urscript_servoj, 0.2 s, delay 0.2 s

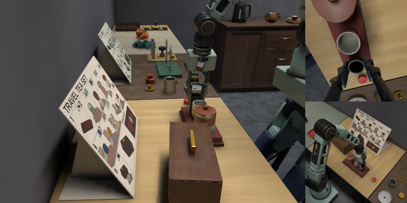R joints -13 25 -18 125 -5 30 -89, 419 -67 102, 0 -17 -99, 100 0 0, 40. Torso joints 391. Base. Camera 659 846 518, -7 -90 -43, -100 8 0
servoj([-0.2184, 0.4406, -0.3064, 2.1764, -0.0841, 0.5306, -1.5532])
rq_move(182)
set_torso([0.391])
set_base([0.000, 0.000, 0.0000])

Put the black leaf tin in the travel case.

servoj([-0.2147, 0.4522, -0.3034, 2.1816, -0.0831, 0.5141, -1.5527])
rq_move(254)
